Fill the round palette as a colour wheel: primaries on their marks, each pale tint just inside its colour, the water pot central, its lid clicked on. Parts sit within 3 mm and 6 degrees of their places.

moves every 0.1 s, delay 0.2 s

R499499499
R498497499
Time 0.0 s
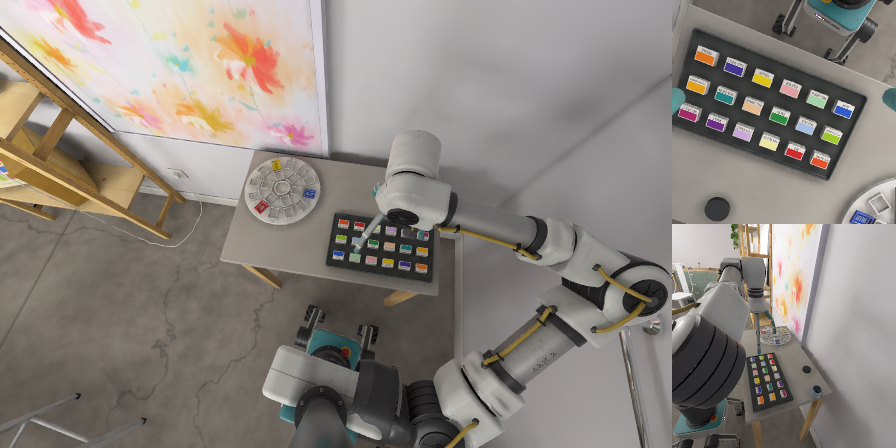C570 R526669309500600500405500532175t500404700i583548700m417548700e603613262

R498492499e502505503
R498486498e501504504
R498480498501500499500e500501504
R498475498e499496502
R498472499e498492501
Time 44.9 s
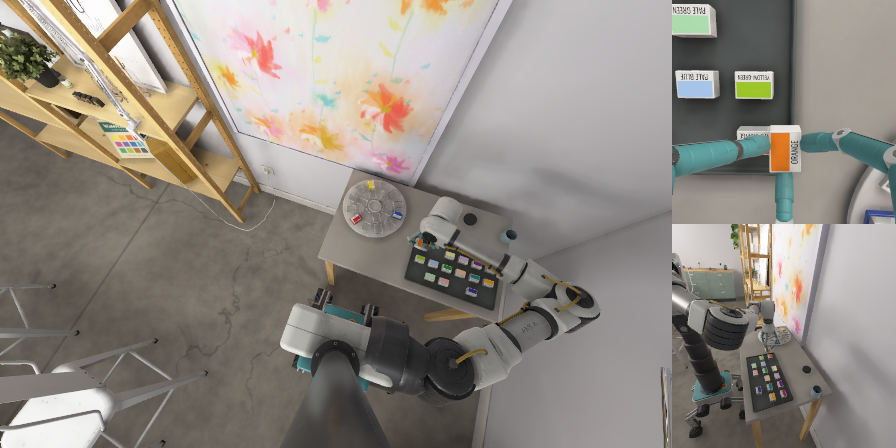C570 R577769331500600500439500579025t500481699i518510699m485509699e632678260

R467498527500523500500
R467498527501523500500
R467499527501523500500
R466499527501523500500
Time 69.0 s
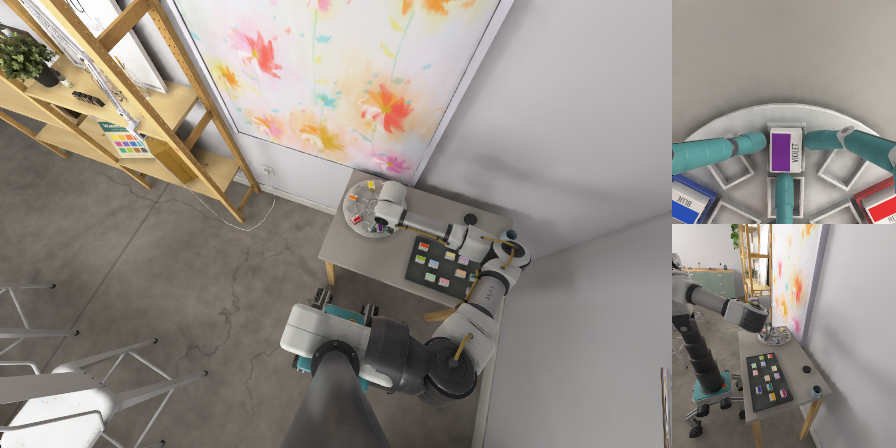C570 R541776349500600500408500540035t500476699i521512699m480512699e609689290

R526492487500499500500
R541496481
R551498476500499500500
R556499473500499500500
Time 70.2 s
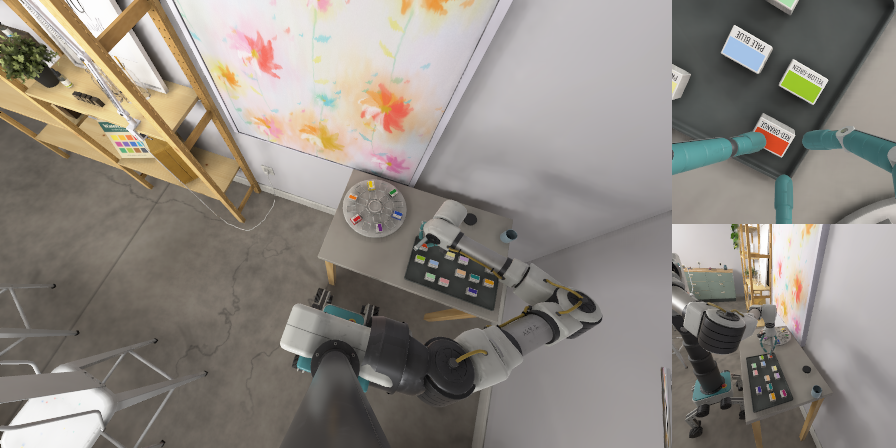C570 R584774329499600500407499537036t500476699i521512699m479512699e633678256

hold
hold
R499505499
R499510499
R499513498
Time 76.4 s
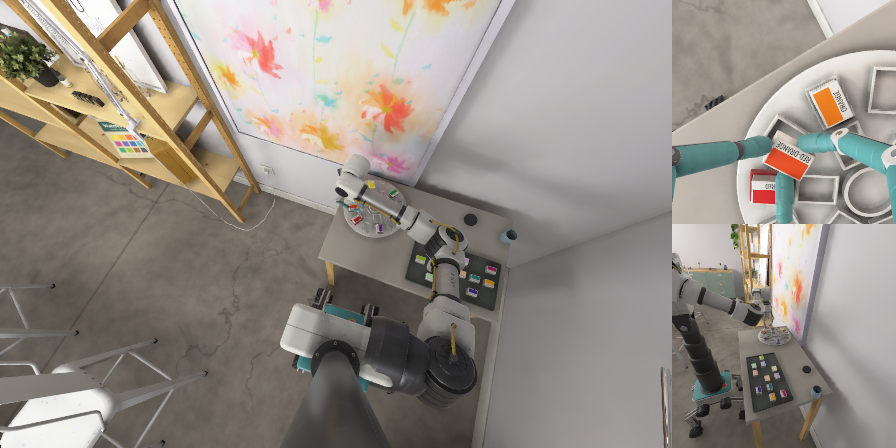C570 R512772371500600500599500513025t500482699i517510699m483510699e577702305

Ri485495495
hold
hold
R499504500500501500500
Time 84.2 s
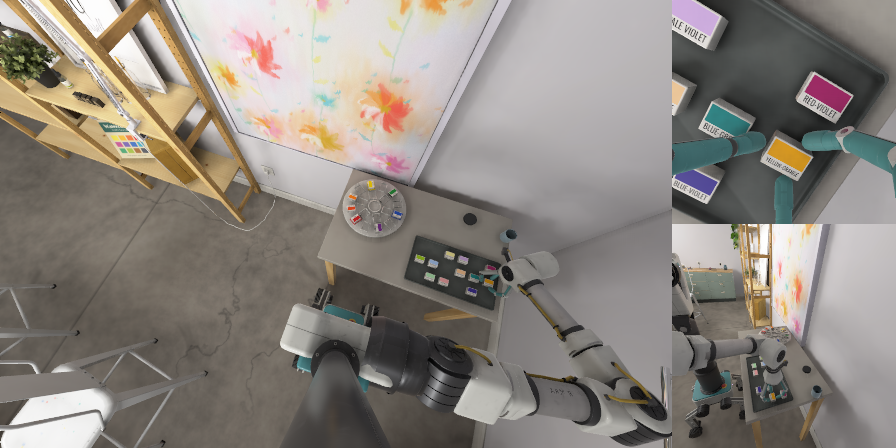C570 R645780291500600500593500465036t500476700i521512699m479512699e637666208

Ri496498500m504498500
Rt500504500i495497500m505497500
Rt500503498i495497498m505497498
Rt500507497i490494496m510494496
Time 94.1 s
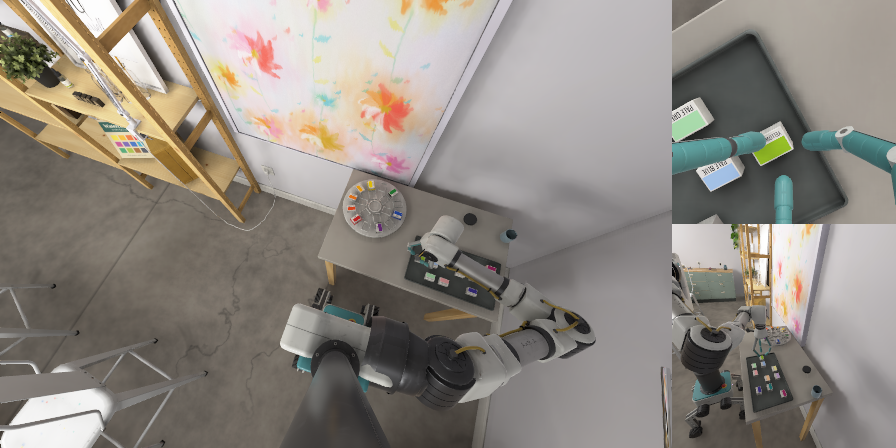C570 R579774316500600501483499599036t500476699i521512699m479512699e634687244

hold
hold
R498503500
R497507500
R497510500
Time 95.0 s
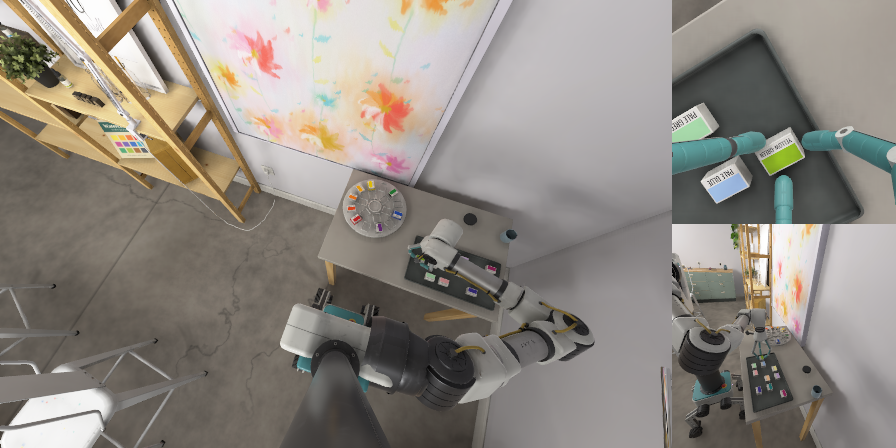C570 R580778315500600500484500599036t500476699i521512699m479512699e633689243

hold
hold
Rt500502500i498499500m502499500
Rt500504500i496498500m504498500
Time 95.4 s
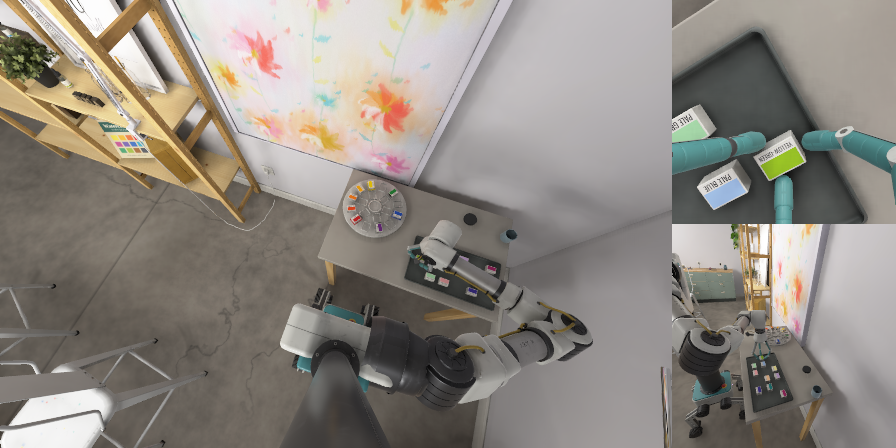C570 R580780315500600500484500599036t500476699i521512699m479512699e633689243

Ri496498500
Rt500504500i496498500m504498500
Rt500501500i498499499m502499499
Rt500505498i493496497m507495497
Rt500509497i488493496m512492496
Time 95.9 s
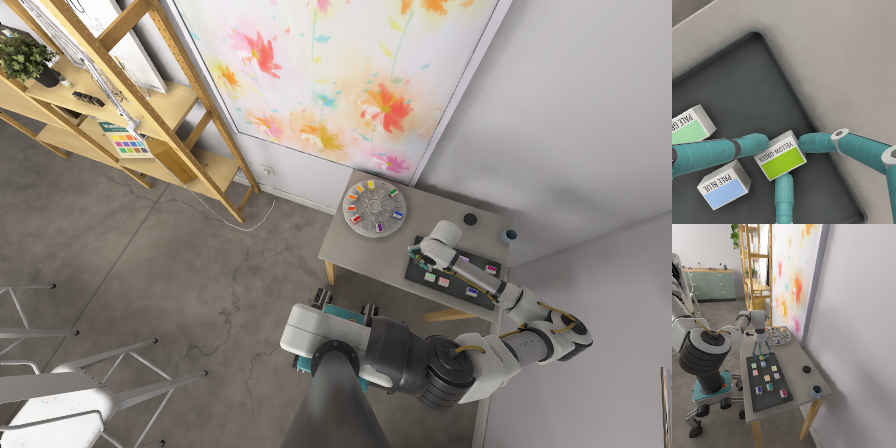C570 R580780315500600500484500599029t500479699i517510700m481511700e633689243

hold
R499497499
R499490499e503492498
R498483501e504489499
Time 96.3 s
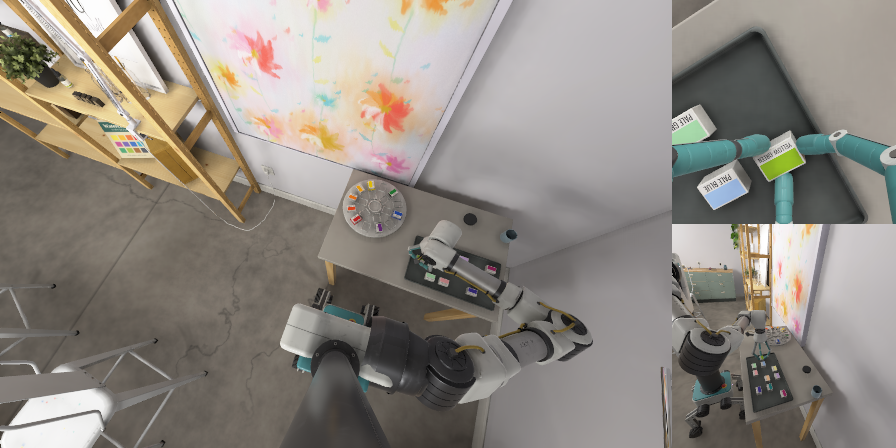C570 R580780315500600500484500599026t500480699i515509699m483510699e633689243

R496478507500496500500
R493478515500490500500
R488482526500484500500
R484487535500481500500
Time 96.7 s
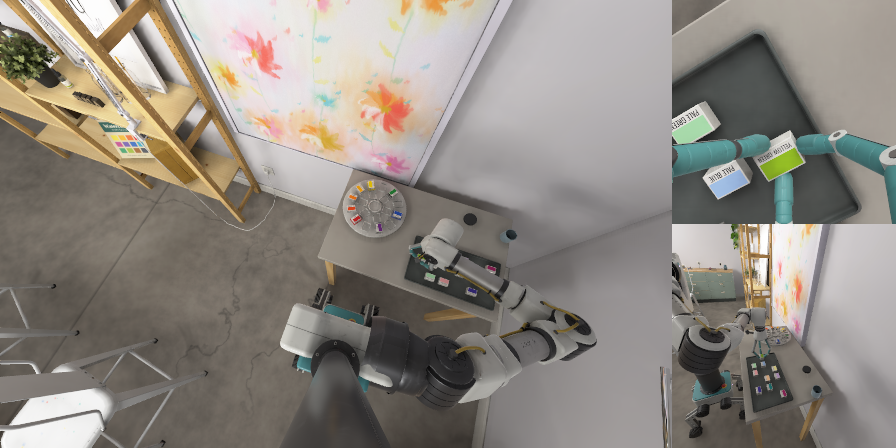C570 R580775316500600500483500599025t500480699i515509699m483510699e634687244

R481491541500479500500
R481494542500478500500
R482496542500478500500
R482497542500478500500
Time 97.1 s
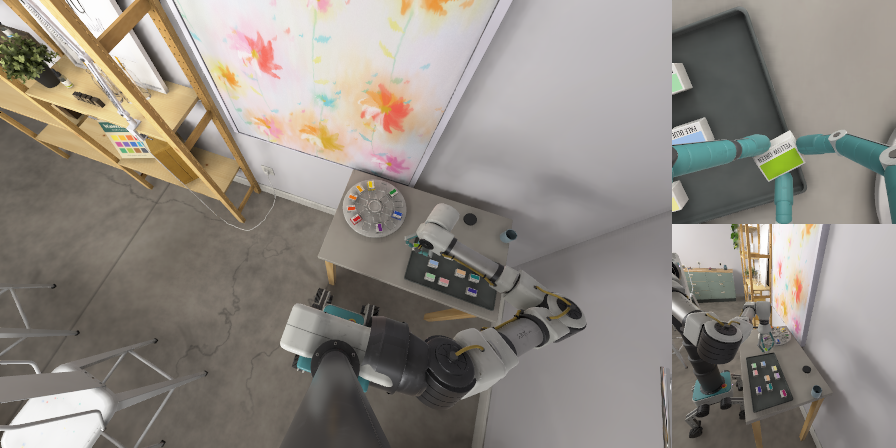C570 R575771327500600500461500592025t500480699i515509699m483510699e630688255

R482498543501479500500
R481498542501479500500
R481498542501478499500
R482498542501478499500e477495537
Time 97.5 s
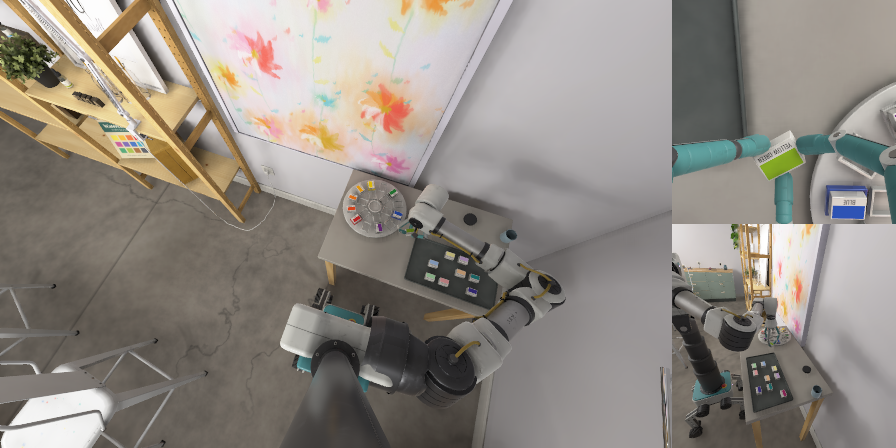C570 R569770343500600500438500578025t500480699i515509699m483510699e624689270

R482499542500478500500
R482499542500478500500
R481499542501478500500
R481498543501478500500
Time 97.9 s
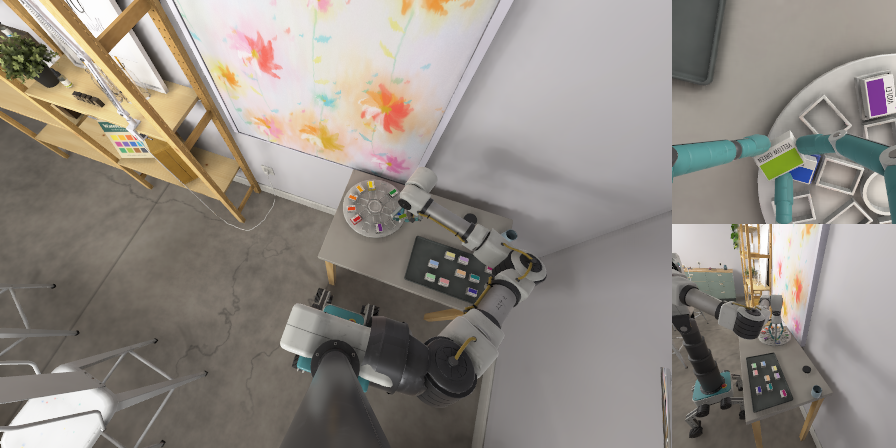C570 R563769358500600500419500558025t500480699i515509699m483510699e615688283

R482499542501479500500
R482499543501479500500
R482500542501478500500i491494497m511492496
R482500542501478500500
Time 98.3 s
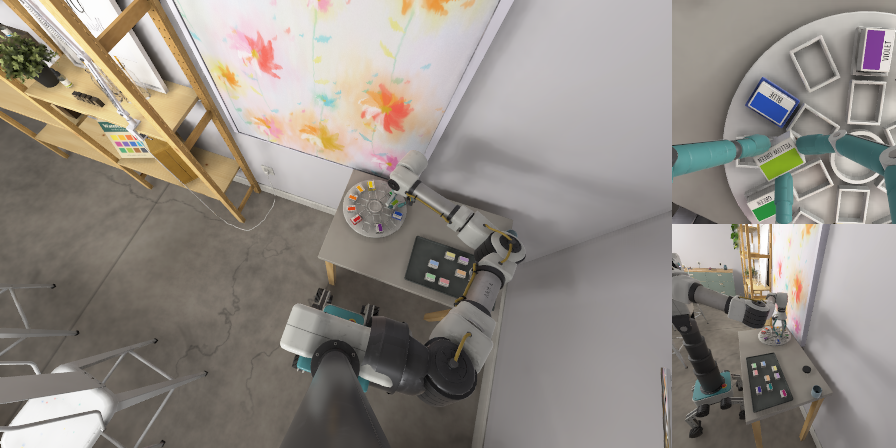C570 R557770374500600500406500533025t500480699i515509699m483510699e604686296

R483501538501478499500
R485503533501480499500t500509497i489494496m512491495
R489503524501484499500
R493503515501489500500
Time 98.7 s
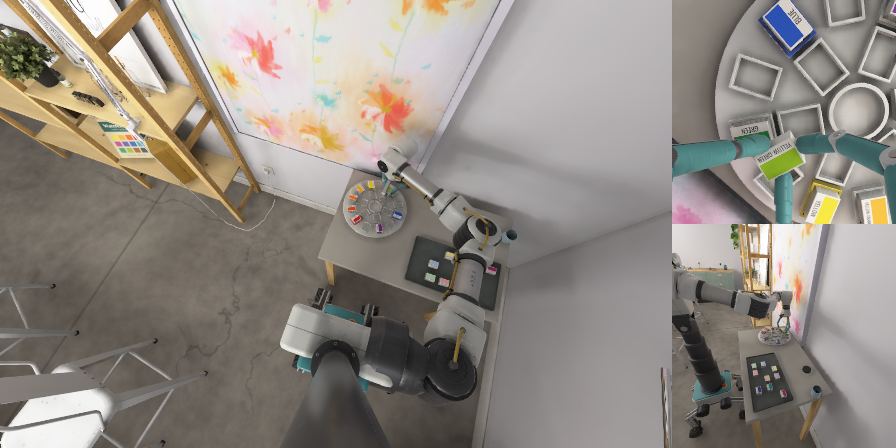C570 R551770389500600500400500506025t500480699i515509699m482510699e590685306

R496501507501494500500m512492496
hold
R499499499
hold
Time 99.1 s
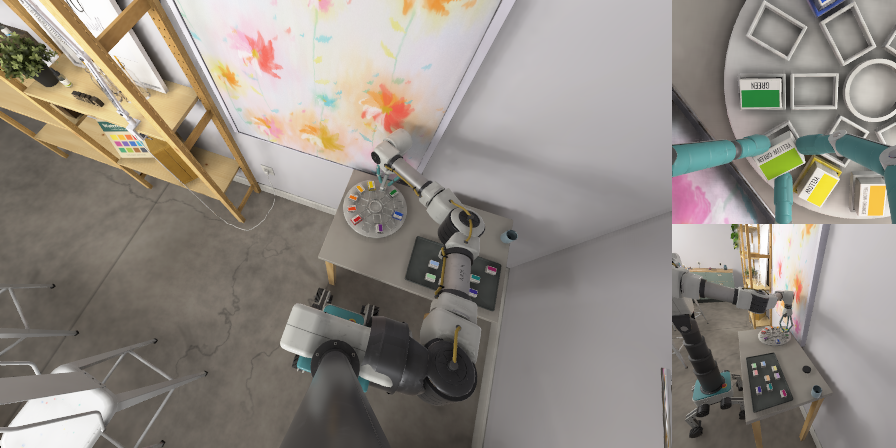C570 R549772396500600500400500490025t500480698i515509699m483509699e581684311

hold
R500504499
R500509500500499500500
R500511500
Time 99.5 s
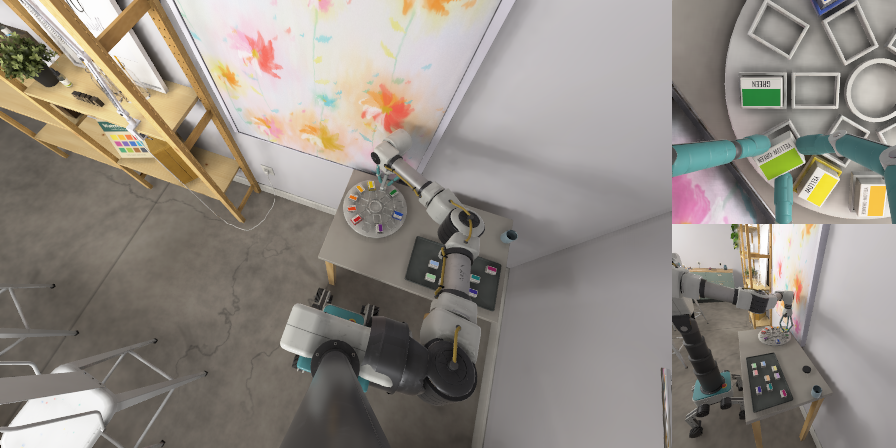C570 R549772396500600500401500490025t500480698i515509699m483510699e581684310

R499510500i490493497
R498508499
R498506498
hold
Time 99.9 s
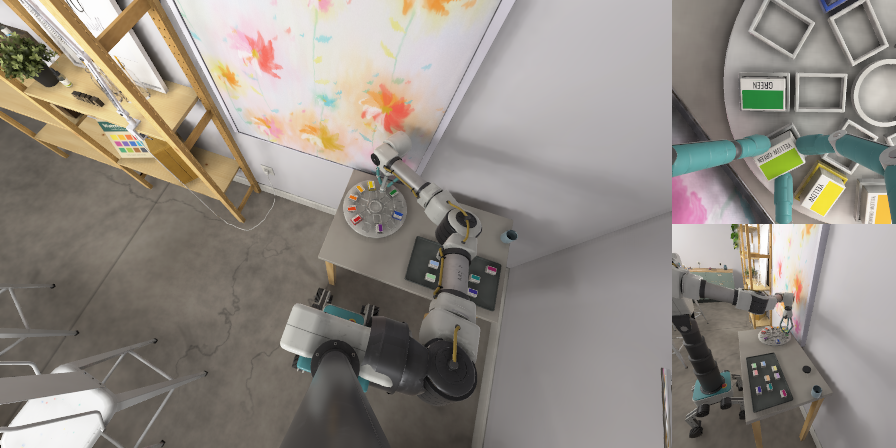C570 R549776396500600500401500489025t500480698i515509699m483510699e580686310

R499501499
hold
R499499499
hold
Rt500507498i492495497m509493497
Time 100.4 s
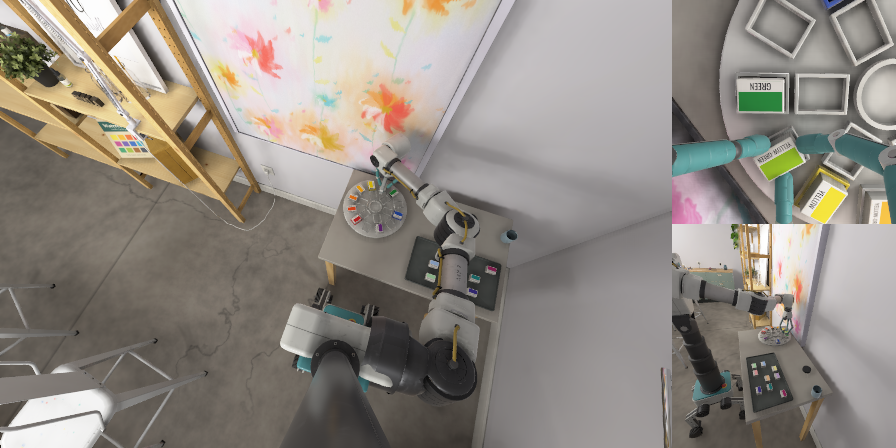C570 R549777396500600500401500489025t500480698i515508699m483510699e579687310

Rt500502499i497498499m503498499
Rt500499500i501500500m499500500
Rt500499500i501501500m499501500
Rt500499500i502501500m499501500
Rt500499500m499501500
R499497499
R499490499
R500483498i503502500m499500500e505490502
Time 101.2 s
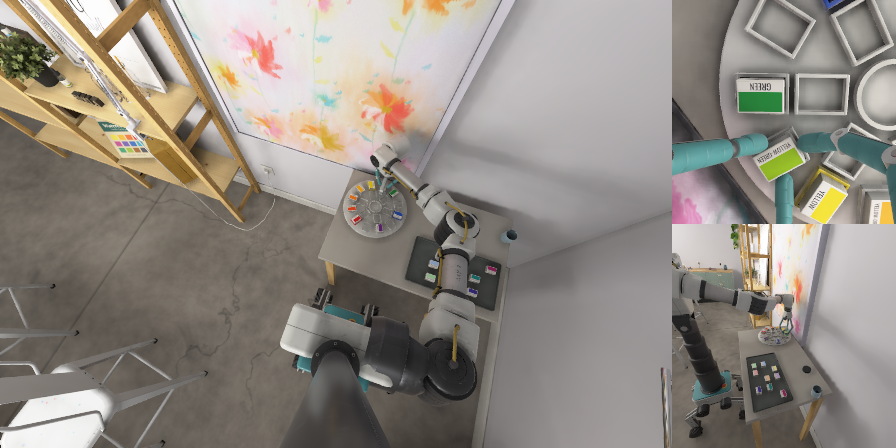C570 R549778396500600500401500489030t500478698i518510699m481511699e579687310

R505484491500502500500t500499501
R513489482500503500500
R525494470500505500500i501501500m499501500
R534496460500505500500t500499500
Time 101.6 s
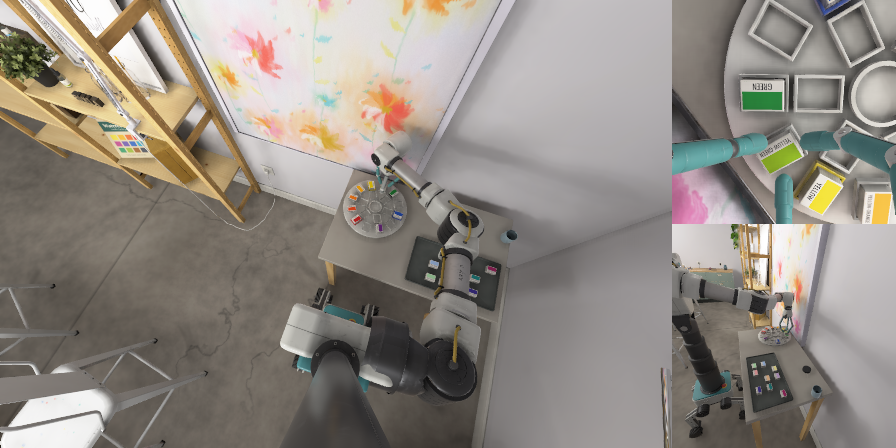C570 R550774395500600500401500489033t500477699i520511699m480511699e582685310

R539497452499506500500
R541498449499506500500e553499460
R541499450499506500500e549497458
R540499451500506500500
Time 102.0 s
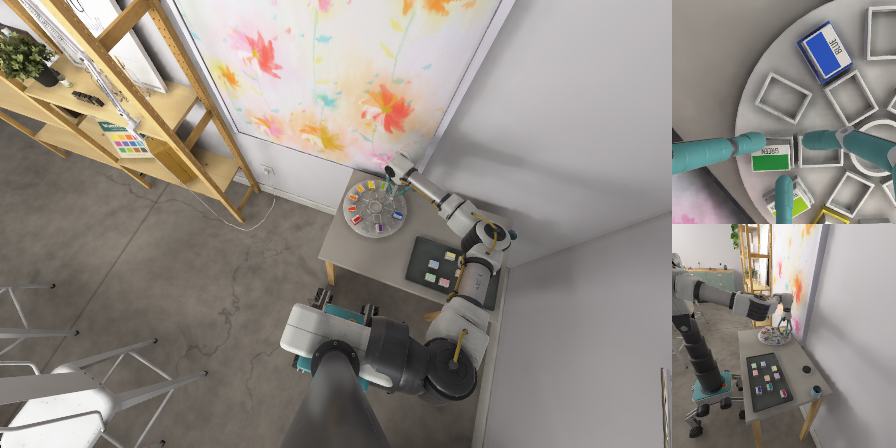C570 R561772383500600501400500496036t500476699i521512699m479512699e600685299

R540499451499507500500
R540499450499507500500
R540499450499506500500
R540499450500506500500
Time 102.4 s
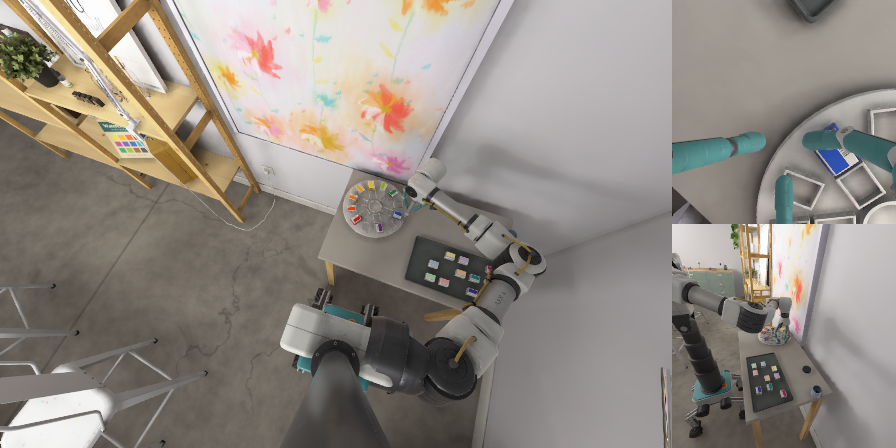C570 R575772365500600501400500504036t500476699i521512699m479512699e617684283

R540498451500506500500
R540499451499506500500e527487447
R540498451499506500500
R540499450499506500500
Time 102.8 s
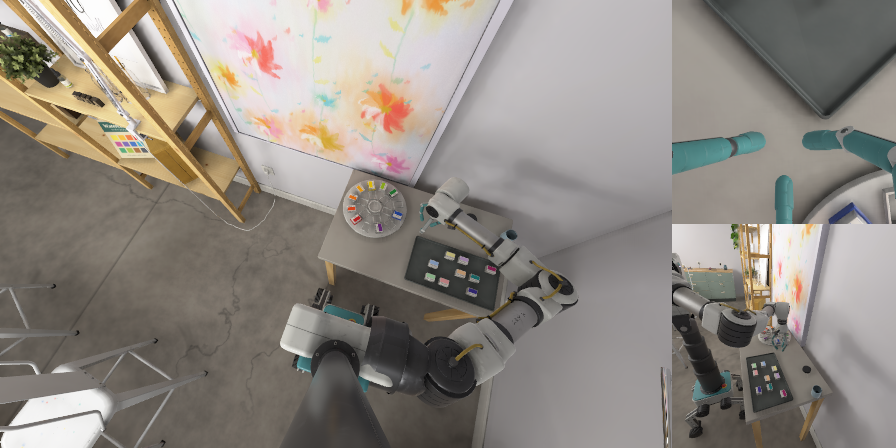C570 R590772347500600501401500512036t500476699i521512699m479512699e629683264

R540499451499506500500
R541499450499506500500
R540499451500507500500
R540499450500507500500
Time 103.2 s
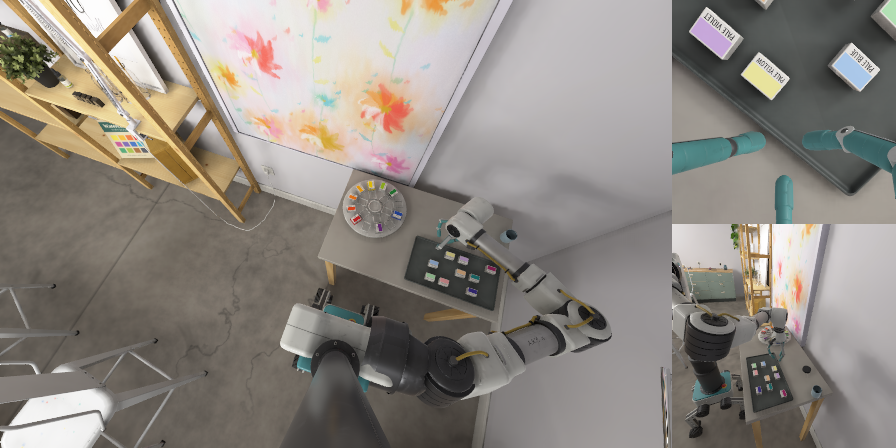C570 R605772329500600500402500519036t500476699i521512699m479512699e636677245

R540499451500506500500
R540500451499506500500
R537502455499506500500
R532504460500506500500
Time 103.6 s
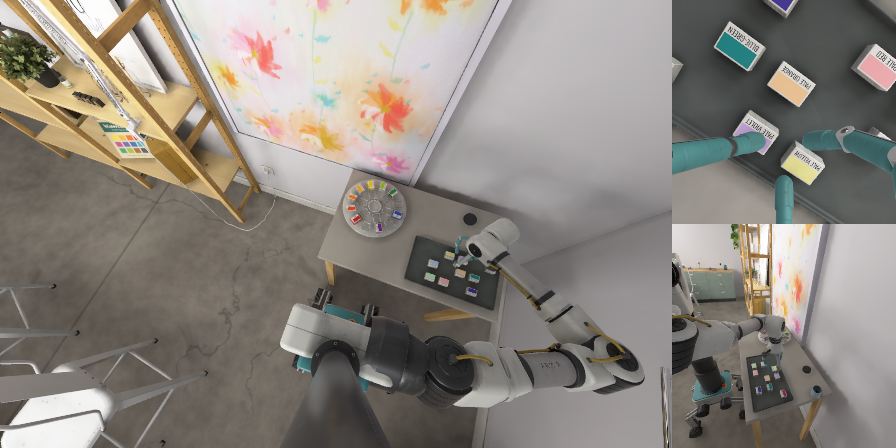C570 R620772311500600500404500528036t500476699i521512699m479512699e639671226

R523505471500504499500
R514505481500503499500
R506503491
hold
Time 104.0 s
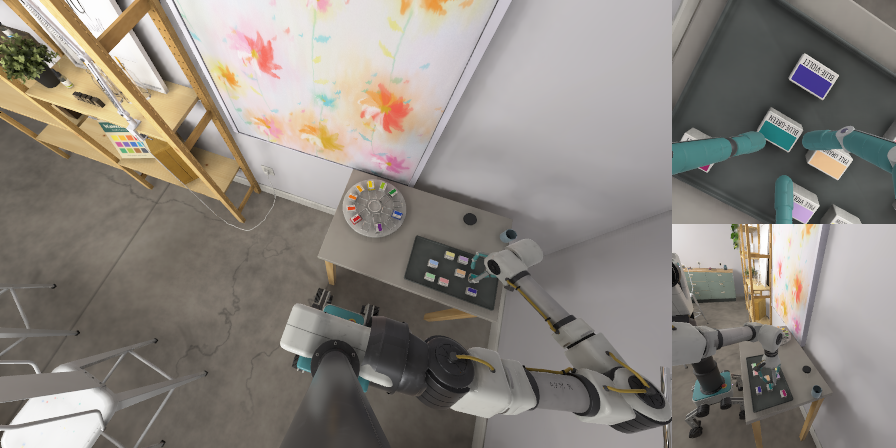C570 R632774297500600500406500534036t500476699i521512699m479512699e638665212

hold
hold
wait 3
R498498501
hold
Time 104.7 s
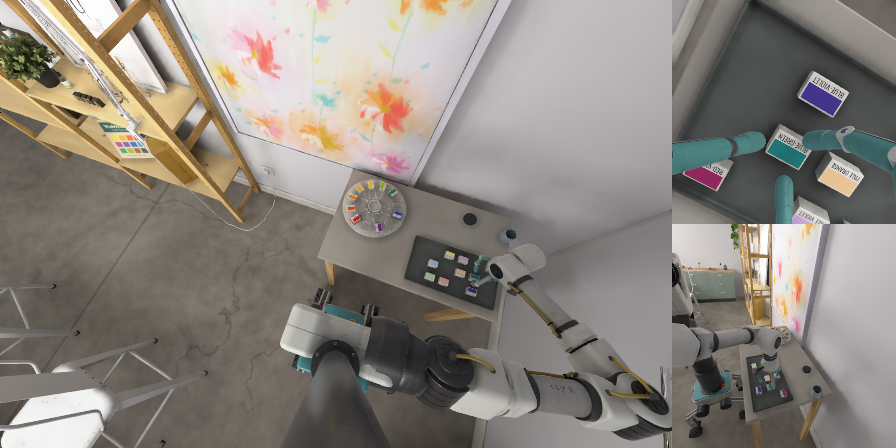C570 R634775295500600500406500535036t500476699i521512699m479512699e638665211

hold
hold
R499503498
R498507498500501500500
R498509498
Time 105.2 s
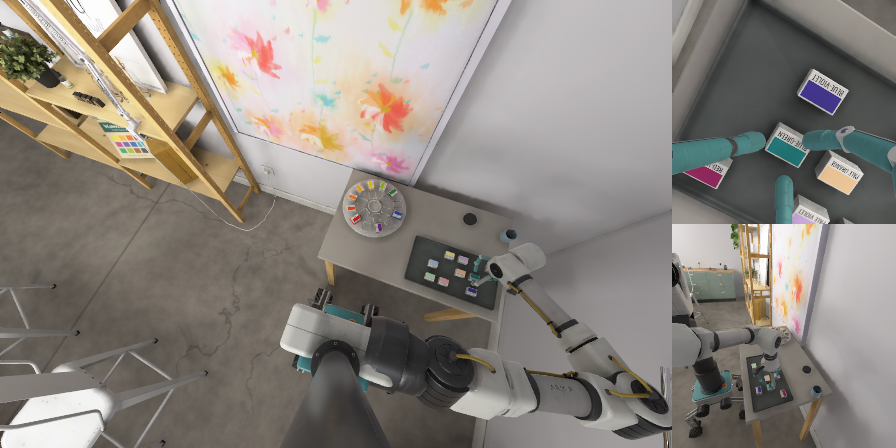C570 R634775295500600500406500535036t500476699i521512699m479512699e638665211

R498509499
R499507499
R499505499
R499502499
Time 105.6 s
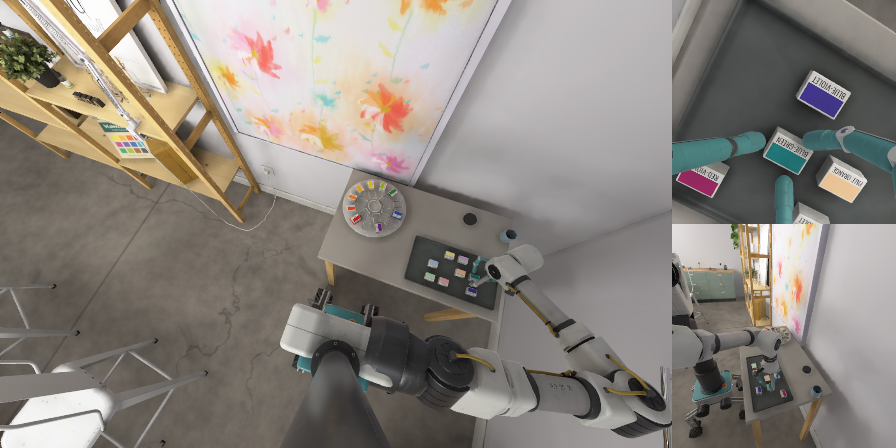C570 R634778295500600500407500536036t500476699i521512699m479512699e638666212

hold
hold
Rt500502500i498499500m502499500
Rt500504500i496498500m503498500
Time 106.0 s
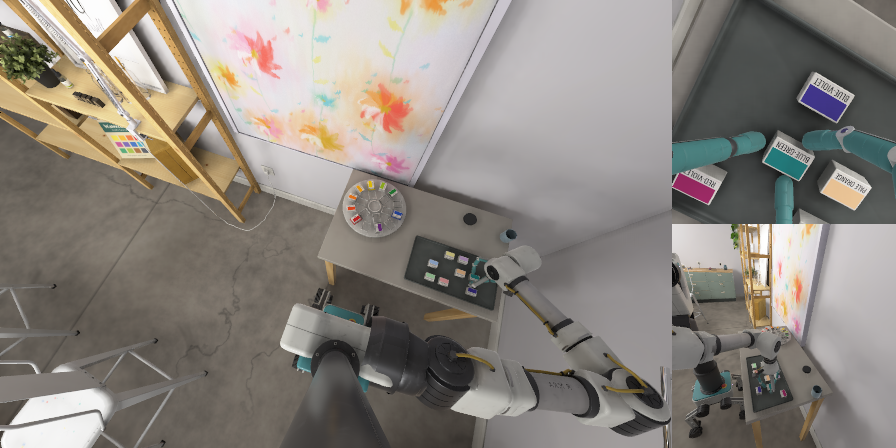C570 R634780295500600500407500536036t500476699i521512699m479512699e638666212

Rt500504500m503498500
Rt500504500i496498500m503498500
Rt500501500i499500500m500501500
Rt500503499i495497498m505497498
Rt500507497i489494496m511494496
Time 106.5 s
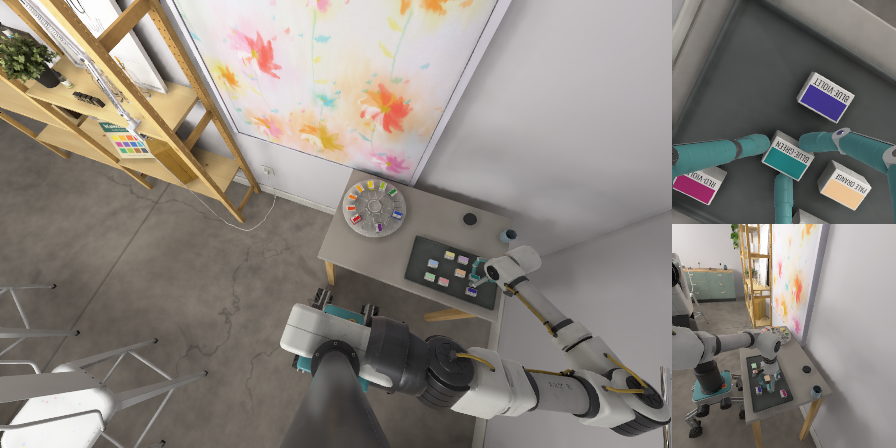C570 R634780295500600500407500536029t500480699i518510700m481511699e638666212

Rt500510497i486492495m514492496
R499497500m513493496
R499491500t500508498
R498483501
R492477507500498500500m513494496
